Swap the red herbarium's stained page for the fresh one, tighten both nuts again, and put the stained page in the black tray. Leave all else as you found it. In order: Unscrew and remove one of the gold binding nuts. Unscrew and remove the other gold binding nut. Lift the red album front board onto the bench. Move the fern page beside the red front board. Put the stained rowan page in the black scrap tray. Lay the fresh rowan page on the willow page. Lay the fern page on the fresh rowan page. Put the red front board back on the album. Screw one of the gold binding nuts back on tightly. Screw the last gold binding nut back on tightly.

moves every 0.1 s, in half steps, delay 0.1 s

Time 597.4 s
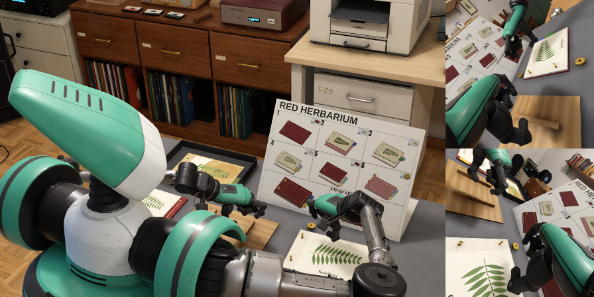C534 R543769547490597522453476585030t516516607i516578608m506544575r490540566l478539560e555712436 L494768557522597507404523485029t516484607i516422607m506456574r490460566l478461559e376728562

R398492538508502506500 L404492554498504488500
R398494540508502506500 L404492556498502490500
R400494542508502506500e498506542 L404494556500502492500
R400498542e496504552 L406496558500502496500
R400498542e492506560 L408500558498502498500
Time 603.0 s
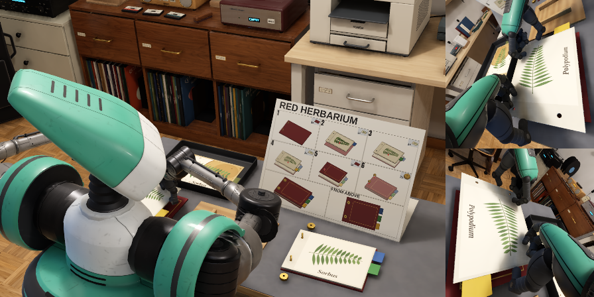C534 R444775595499600503457497590029t515516608i516578607m506544575r490540566l478539560e509719505 L407773614504600501401504489030t515484608i516422607m506456574r490460566l478461559e336705547

R564476462 L598482450e510496512
R580488458500500502500 L616492442e518504518
R584492456t508504494 L620494441500498498500t507496495
R584492454e574492448 L620496439
R582494454498500502500e570490444 L618496439
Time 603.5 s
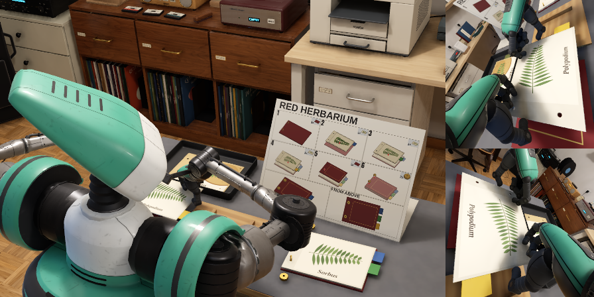C534 R466772584500600504456496590029t515517607i516578607m506544575r490540566l478539560e530719492 L428771604505600501401505489029t515484607i516422607m506456574r490460566l478461559e340706551

R582492456e562490442 L620494437498496496500t508496494
R582494456t507503495i499499500e556492438 L620494437
R582494454500500502500e552490434 L620494437
R582494456 L620496437
R582492456500500502500t507502495 L620494437500496498500
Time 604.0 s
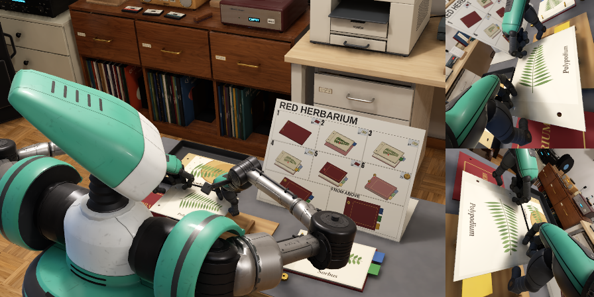C534 R491772571500600504455496589029t516517607i516578607m506544575r490540566l478539560e546717473 L453771591505600501401505488029t516484607i516422607m506456574r490460566l478461559e352712559

R582494456 L618492437
R580494456500500502500t506502495 L618492437
R582494458i499500500 L618494437
R582494458500498502500e520482442 L618494437500496496500t507497495e596520524
R582496458i499501500 L618492437e600516518
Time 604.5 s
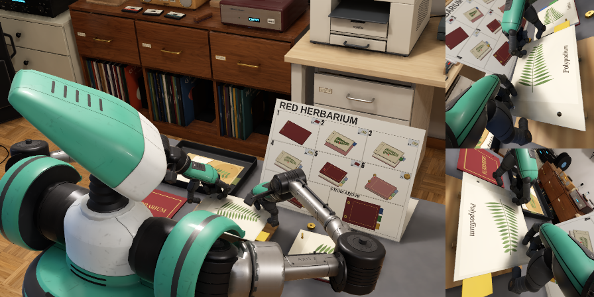C534 R517772559500600504454496589029t515517607i516577608m506544575r490540566l478539560e553714454 L479771578504600501401504487029t516483607i516422607m506456574r490460566l478461559e372718565

R582494458t507502496 L618492437t506498495e604516512
R582496458 L618492435e608518506
R582496458498500502500t507501496 L618492435500496498500e612516498
R582496460 L616492438e612512490
R584494460i500499500 L616490438e612508484
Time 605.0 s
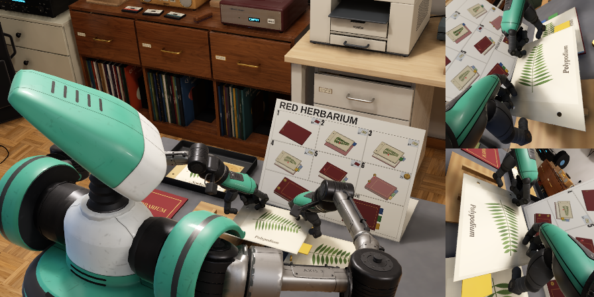C534 R542772546500600504453497588030t515516607i516578608m506544575r490540566l478539560e556710440 L505771565504600501401504486029t516483607i516422607m506456574r490460566l478461559e396721565

R582498458i500499500 L616492438e612506476
R584498458500500502500t506503496 L616492438500496496500t506498496e612502468
R584496460 L616490438t505498496
R582500462 L612494438t505499496
R576504464500500500500 L606498440
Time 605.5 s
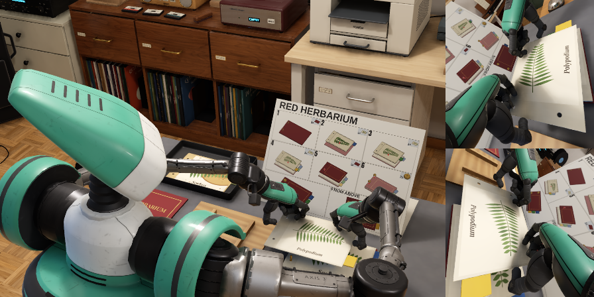C534 R568772533499600504452496588030t515516607i516577608m506544575r490540566l478539560e555709434 L530771552505600501401505485029t515483607i516422607m506456574r490460566l478461559e422722557

R554516474i500501500 L584510450e582488452
R530526486 L560518464e558482466
R506520500 L534512478502496496500
R490506506
L512494488
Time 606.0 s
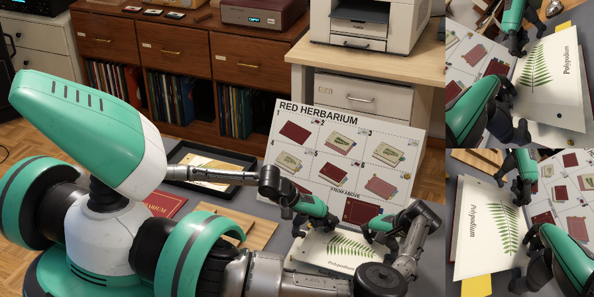C534 R581776526500600504452496587030t515516607i516578608m506544575r490540566l478539560e555711435 L544776545505600502401505484030t515484607i516422607m506456574r490460566l478461559e433720550

hold
hold
hold
hold
Rt506504496
R480498510 L508492488
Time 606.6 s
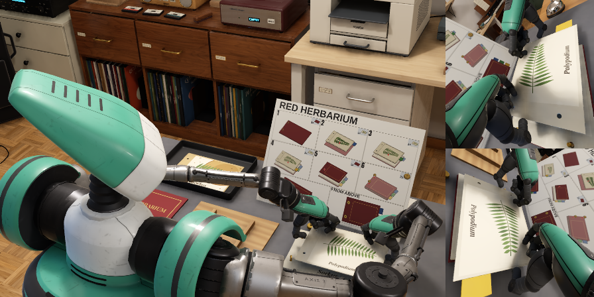C534 R581776526500600504452497588030t515516607i516578608m506544575r490540566l478539560e555711434 L544776545505600502401506484030t515484607i516422607m506456574r490460566l478461559e433720550

R468500514500498504500 L496494490
R452504520502498504500 L480496492500496500500
R442506522502496504500 L470498494500494502500
R442506522504496502500 L470498494502494500500
R454508518 L484500492500494500500
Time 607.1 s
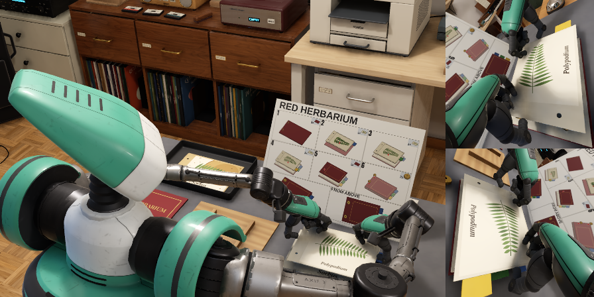C534 R574777529499600505449495586030t515516607i516578608m506544575r490540566l478539560e555712434 L537776547504600504402505482030t515484607i516422607m506456574r490460566l478461559e427721554

R470510512 L498504490
R480512508500500504500 L510506490
R482510508 L512506490
R480506510
hold
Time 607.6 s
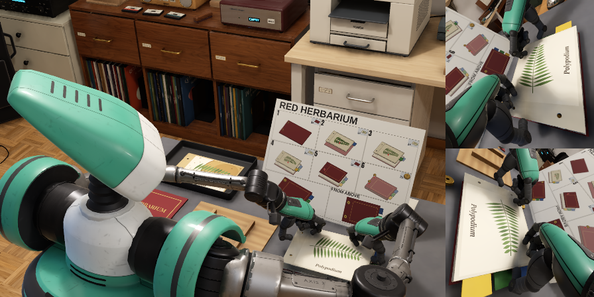C534 R573780529498600506449494586030t515516607i516578607m506544575r490540566l478539560e555713435 L535778547504600504402504481029t515484607i516422607m506456574r490460566l478461559e426722555

Lt506499497
hold
Ri500499500
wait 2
R482490510 L510494490
R482484510i500500501 L510488490
R482484508 L512486490
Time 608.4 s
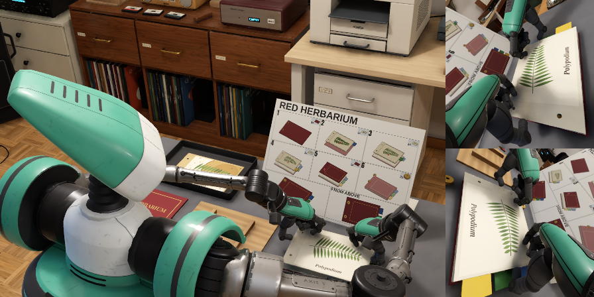C534 R573779529498600506448494586029t515516607i516577607m506544575r490540566l478539560e555713434 L535778547503600503402504481030t515485607i516422607m506456574r490460566l478461559e426722555

Lt507497496
hold
hold
hold
R484500510502502502500 L512496490500500498500
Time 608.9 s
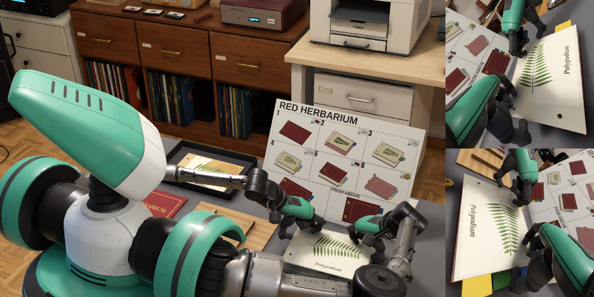C534 R573778529498600505449495586029t515516607i516578608m506544575r490540566l478539560e555712434 L535777547504600504402504480030t515485607i516422607m506456574r490460566l478461559e426722555

R484504508502504502500 L514498490502500498500
R484508508t506503496 L514502490t506496496
R482510508 L512504490500500498500
hold
Ri500500499
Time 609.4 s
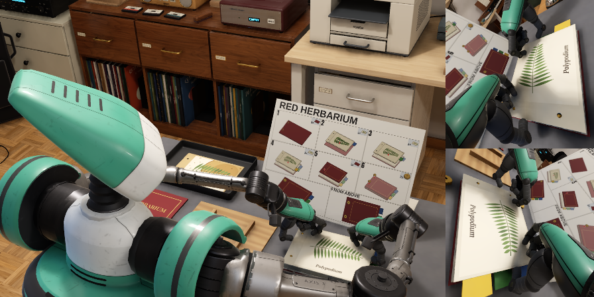C534 R573780529498600506450494586029t515516607i516578608m506544575r490540566l478539560e555713434 L535779547504600505402504482030t515484607i516422607m506456574r490460566l478461559e426722555

hold
hold
hold
R482500508t507502496 L512494490
R482504508 L512498490e510494496
R482508508 L512502488
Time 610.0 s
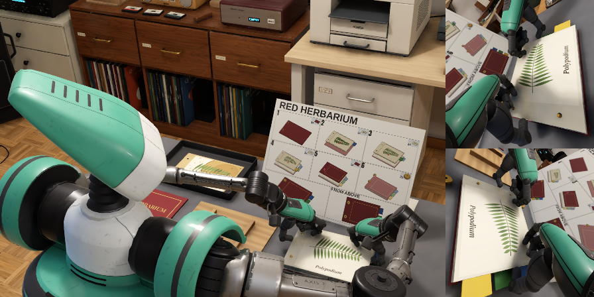C534 R573780529498600506450494586029t515516607i516578607m506544575r490540566l478539560e555713434 L535779547504600505402505482030t515484607i516422607m506456574r490460566l478461559e426722555

R482510510 L512504488
R482508510 L512504488
hold
hold
hold
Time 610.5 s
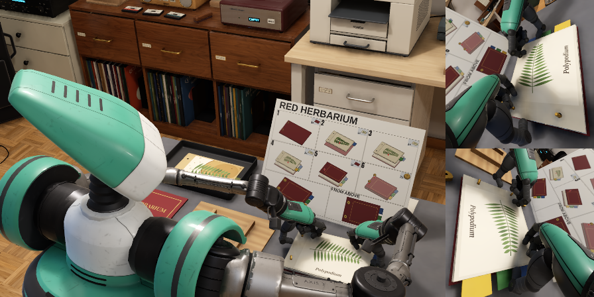C534 R573782529498600506450494586029t515516607i516578607m506544575r490540566l478539560e555714435 L535781547504600505402505482030t515484607i516422607m506456574r490460566l478461559e426722554

R482498508
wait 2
R488498506 L506492492t505496496
R494496502t507502497 L498492494
R498496502t506502497 L496492496t505497497
R502494500 L496490498
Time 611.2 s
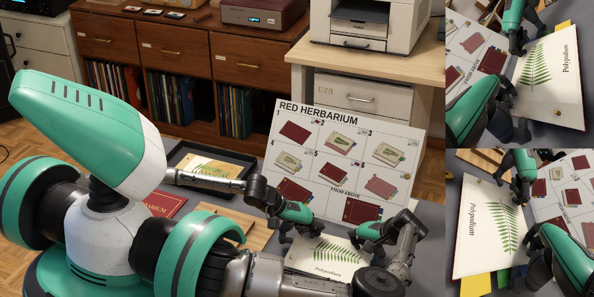C534 R574782529498600506450494586028t518517606i516578607m506544575r490540566l478539560e555714435 L534781547504600505402505482027t517481606i516422607m506456574r490460566l478461559e425723555

R506492498e502490500 L492490500t504500498
R508492496t501500498 L488490502t502501498
R508492498t499498498 L490494504t501503499
Rt497497500 Lt497504501
Rt496496501 Lt496504501
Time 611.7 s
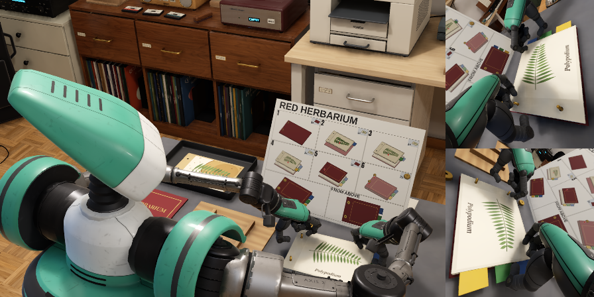C534 R576781528498600506450493586026t519519606i516578607m506544575r490540566l478539560e555713435 L532779548505600505402505481027t520481606i516422607m506456574r490460566l478461559e423722556

Lt497503501
R498496498t498498501 L500496500t498502501
R498478498 L500478500
R494460502502500500500 L492460502500500498500
R466456514506500502500 L464456516500500494500
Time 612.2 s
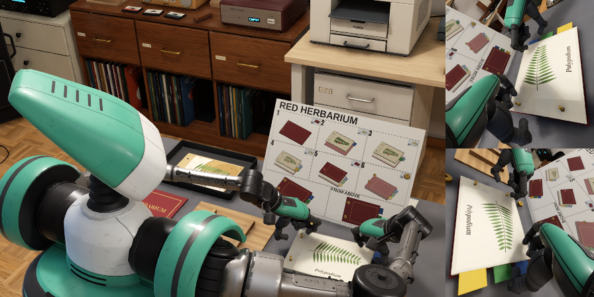C534 R575777528498600507450493586029t516516607i516578607m506544575r490540566l478539560e555711433 L532775548505600504402506481030t516484607i516422607m506456574r490460566l478461559e422721557

R434466528508502504500 L432466530500502490500
R410476538510502506500 L408478542500504488500e390494540
R400484542512502508500 L398486546500504486500e378494533
R398488542512502508500 L396490548500504486500e372494523
R398490542512502508500 L396492546500504486500e372492511
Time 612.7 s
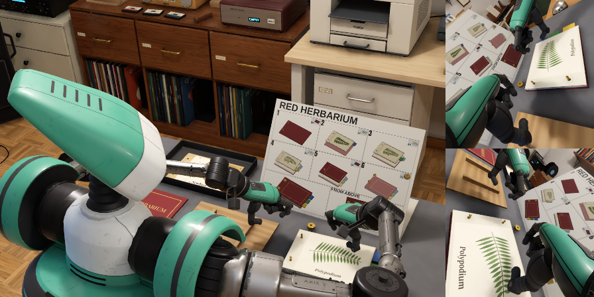C534 R554771538493599516452483586029t516516607i516578607m506544575r490540566l478539560e555711431 L511769558516599505403517484030t516484607i516422607m506456574r490460566l478461559e395720566

R398488542512500508500 L396492546500502486500e374488501
R398488542512500510500 L394492546500502486500e376480491
R398490542512502508500 L394494548500504488500
R400492544510502506500 L396494548500504490500
R398496544508502506500e498508544 L398496550498502492500
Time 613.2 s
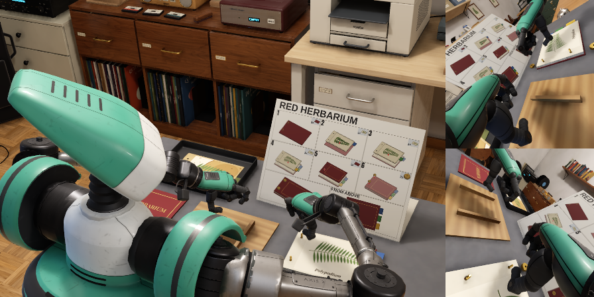C534 R528769550487596525455472585029t516516607i516578607m506544575r490540566l478539560e555714437 L485767571528596506405528486030t516484607i516422607m506456574r490460566l478461559e365714564

R400496546506502504500e498506554 L398498550498502494500
R400498548e494508562 L400500552
R398502548 L400506552
R400502550500500500500 L402506554498502502500
R400508548496500498500 L402510554498502506500
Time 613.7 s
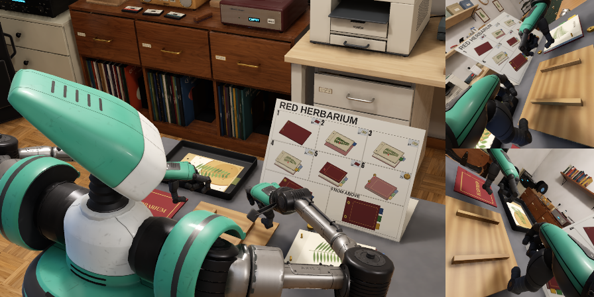C534 R502769563486595527456469584029t516516607i516578607m506544575r490540566l478539560e552717454 L459768584530595504406531487030t516484607i516422607m506456574r490460566l478461559e345706555

R402510550494502496500 L404510554498500508500
R402512552492502496500 L404512554498500510500
R402512554490500496500e448518594 L404514554498500512500
R402512554490500494500e440512594 L406514554498502514500
R402512554490500492500e432508592 L406516554498502514500
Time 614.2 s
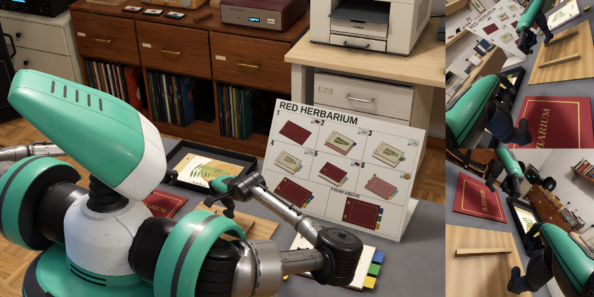C534 R477772577489598519455478586029t516516607i516578607m506544575r490540566l478539560e541723477 L435771599522598503403522487030t516484607i516422607m506456574r490460566l478461559e337703549

R402514552490500492500e422508586 L406516554498500514500
R404514552490500494500e416502582 L406514552498500514500
R408514548490502494500 L412512550498500512500
R424512540492502494500 L426512542498500510500
R444508530494500496500 L446510530500500508500
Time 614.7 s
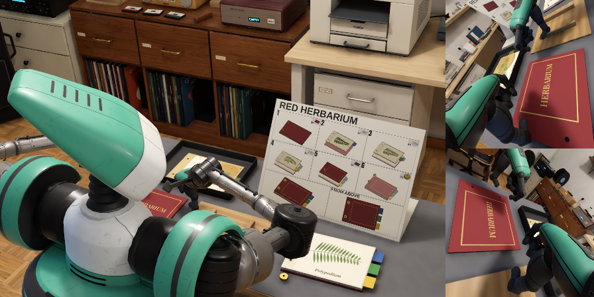C534 R454776590495599510454489588029t516516607i516578607m506544575r490540566l478539560e520724497 L412775612512599501402512488030t516484607i516422607m506456574r490460566l478461559e336703547

R472504516 L472504516500500506500
hold
R502498500 L500498500
hold
R500502500 L500502500
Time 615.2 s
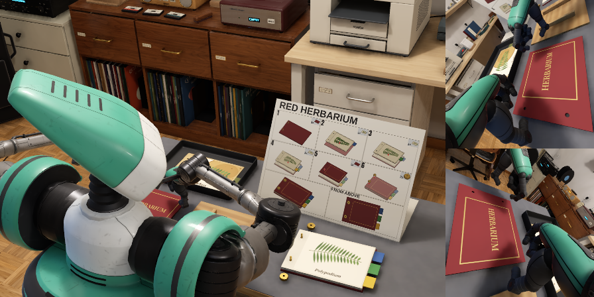C534 R450777592495600509454490588029t516516607i516578607m506544575r490540566l478539560e516723500 L408775614509600501401510488030t516484607i516422607m506456574r490460566l478461559e336703547

R498512498500502500500 L498512500
R496524498498504500500 L498524498
R494530498 L498530496
R496530498500502502500 L500530498
R498524498500502502500 L500524498
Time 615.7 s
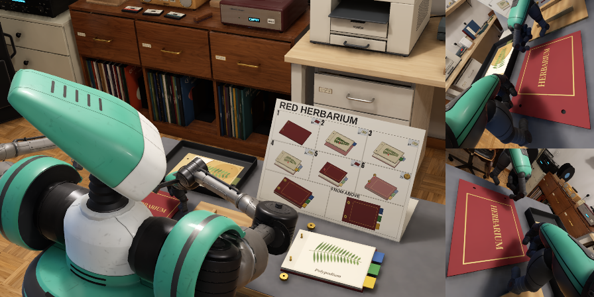C534 R449782591495600508456491589029t516516607i516578607m506544575r490540566l478539560e514726499 L407781614509600501401509488030t516484607i516422607m506456574r490460566l478461559e337705548

R500518498 L500516500
R500514498 L500514500
R500514498 L500514500
R500508500 L500508498
hold
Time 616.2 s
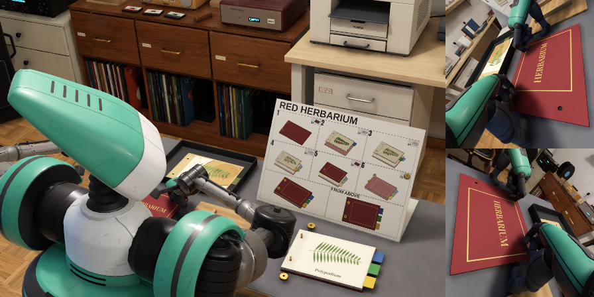C534 R449786591495600508456491590029t516516607i516578607m506544575r490540566l478539560e513728499 L408784614509600501401510487030t515484607i516422607m506456574r490460566l478461559e338706549

hold
hold
R494504504 L506504498t501500500
R490504506 L510504496
R484504508 L516504492
R484504508 L518504490
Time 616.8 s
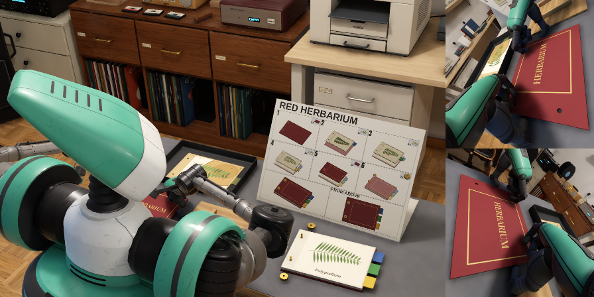C534 R447786592495600507456491590029t515516607i516578607m506544575r490540566l478539560e511728500 L409784613509600501401509487029t515484607i516422607m506456574r490460566l478461559e338706549

R488504506 L514504492
hold
R492502504t502501499 L510500496t504499499
R494498504t503501499 L508496498
R494490504t504502499 L508490498t505498499
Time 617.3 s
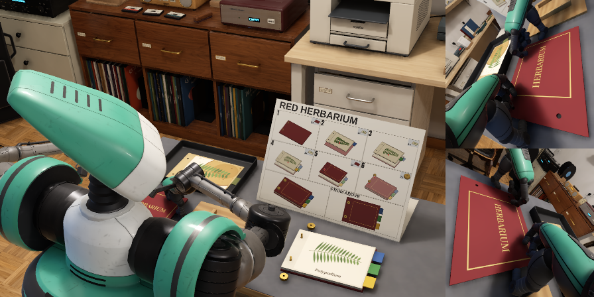C534 R447785592495600507456492589031t513514607i516578607m506544575r490540566l478539560e510727501 L410784612509600501401509488031t513486608i516422607m506456574r490460566l478461559e338706549

R494482504e504488506 L508482496
R492470502t505503498e504484506 L508472496t505497498
R492466498e504484506 L508466494
R490464498t505504498 L508466496
R490468500 L510472494t505496497
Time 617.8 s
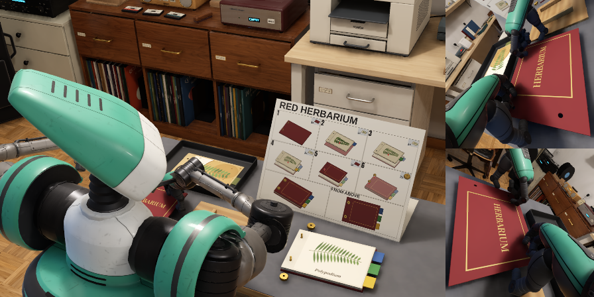C534 R447780593495600508456491589031t514515608i516578607m506544575r490540566l478539560e512724501 L410778613509600502401509488031t515485608i516422607m506456574r490460566l478461559e336704548

R490478502t505504497 L510482496
hold
Rt506504497 Lt506497497
Rt506504497 Lt506497497
R490490500i500500501 L514494492
R500474496498500502500t506504496 L522478488496500500500
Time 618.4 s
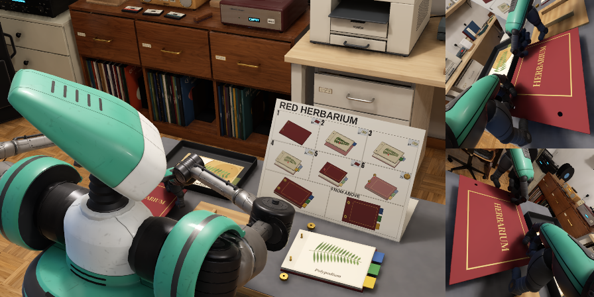C534 R447778593495600508456491589030t515516608i516578607m506544575r490540566l478539560e513724501 L409776613509600501401509488030t516484607i516422607m506456574r490460566l478461559e336703547

R514458488496500502500t507504496 L538464482494500500500
R544462474 L568468466
R572480462 L598482452496498498500t505496496e514496516
R590490454498500502500 L616492442e522502522
R594494452t506502496 L620492441
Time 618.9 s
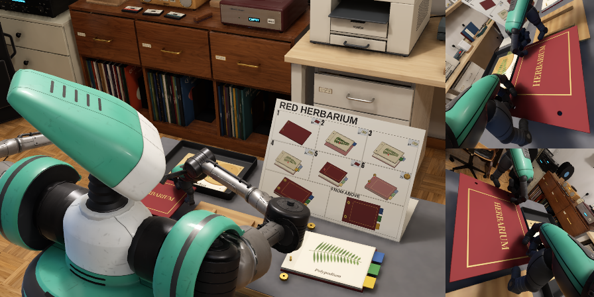C534 R460773586495600506456493589029t516517607i516578608m506544575r490540566l478539560e527722493 L422772607509600499401508488030t516484607i516422607m506456574r490460566l478461559e338703550

R592492452 L618496437
R590496452500500502500e564490434 L618496437500496498500
R592494452500498502500t505502497e560486434 L618496437
R592494452e552486432 L620494439
R592494454e544488432 L620496439
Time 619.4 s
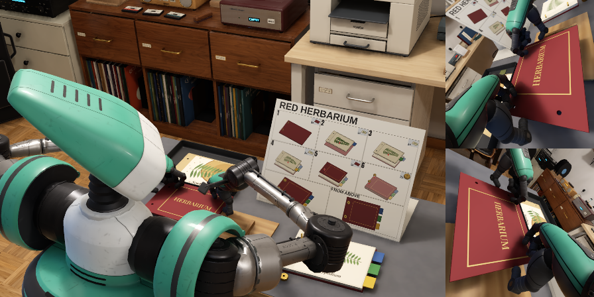C534 R487772573495600506454493589029t516517607i516578608m506544575r490540566l478539560e544720474 L448772593508600498401508486029t516483607i516422607m506456574r490460566l478461559e349706557

R592494454i500500499e538486432 L620492439500498498500t505498496
R592496454e534486432 L618494435
R592494454500498502500t505502497 L618494437500496498500
R592494454 L618494439t505498497i500500501e592512532
R592496454i500500501 L618494439e598512528
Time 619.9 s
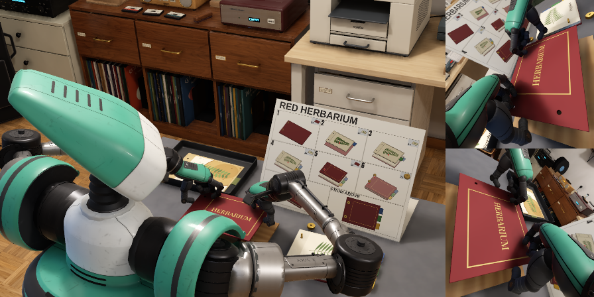C534 R514772560495600506453493588029t515516607i516578607m506544575r490540566l478539560e553716455 L475772580508600498401508485029t515483607i516422607m506456574r490460566l478461559e368710566

R592496456t505502497 L616492440e602512520
R592496454498500500500 L616494438500496498500e604516514
R592494456 L616492438e608516506
R592498454500498502500 L616496438t505499497i500499500e612516498
R592496456500498502500 L616492440e612512490
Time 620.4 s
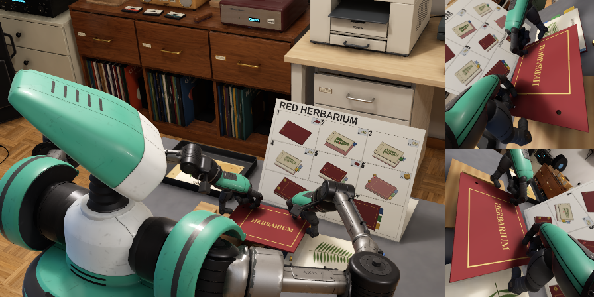C534 R541772547495600505452493588030t515516607i516578608m506544575r490540566l478539560e555713441 L501772566508600498402508484029t516484607i516422608m506456574r490460566l478461559e392713568

R592496454t505502497 L616492440e614510482
R592496456 L616492440500496498500e614510474
R594496456 L616492440e614506464
R592500456 L614494440t504499497e612504454
R586500460500498500500t504501497 L608496442502496496500e606504448
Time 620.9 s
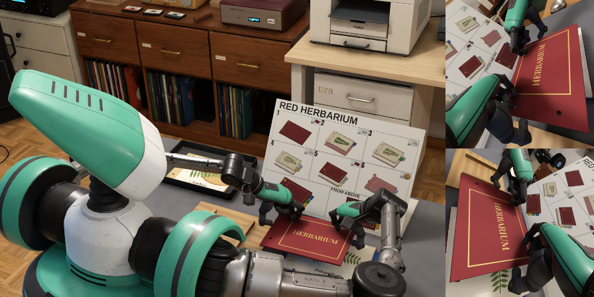C534 R567772534494600505451493587029t515516607i516578608m506544575r490540566l478539560e555711435 L528772553508600498402507483030t516484607i516422608m506456574r490460566l478461559e419715561

R564514470 L586508452
R540524482 L560518464
R514518494 L534512480
R496506502 L518502488
Li499500500
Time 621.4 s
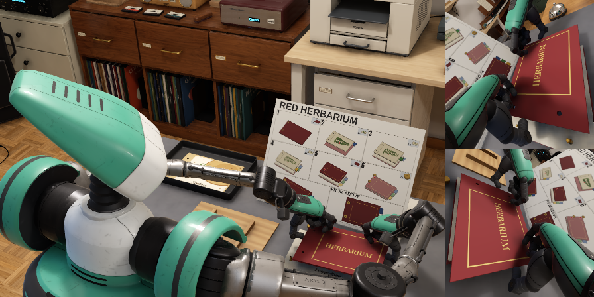C534 R582776527495600505450493587030t515516607i516578608m506544575r490540566l478539560e555713436 L543776545508600499402508482030t515484607i516422608m506456574r490460566l478461559e431717553

hold
hold
L508494490i500501500
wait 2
R472498510502500502500 L492494492502498500500
R456500514506498502500t505501497 L476494494504498500500
